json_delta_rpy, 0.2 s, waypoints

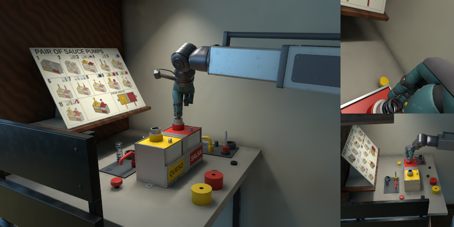R 740 -246 180, 4 1 -100, 40 -92 0, 20, tips 15 28 122, 24 63 123, 6 63 123, -8 28 64, -17 32 57. Base. Camera 385 603 388, 40 -89 -22, -91 -41 -3

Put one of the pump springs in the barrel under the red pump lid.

{"arm": {"position": {"x": -0.5, "y": -0.7, "z": 14.3}, "grip": 0.35, "thumb": {"thumb_x": 0.0, "thumb_y": -7.0, "thumb_z": 0.0}, "index": {"index_x": -1.0, "index_y": 9.0, "index_z": 0.0}, "middle": {"middle_x": 0.0, "middle_y": 8.0, "middle_z": 0.0}, "ring": {"ring_x": 0.0, "ring_y": 0.0, "ring_z": 3.0}, "little": {"little_x": 0.0, "little_y": -1.0, "little_z": 4.0}}, "base": {"forward": -0.8, "left": 0.4, "turn_left": 0.0}}
